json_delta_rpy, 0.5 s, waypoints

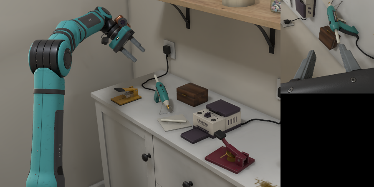R 727 395 214, 38 -66 -65, -42 51 -75, 50. Camera -308 -1172 869, 50 76 -41, 82 -57 -7

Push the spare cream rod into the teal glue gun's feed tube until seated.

{"arm": {"position": {"x": -0.5, "y": 0.3, "z": 1.4}, "rotation": {"roll": -0.1, "pitch": -0.5, "yaw": -0.1}}}
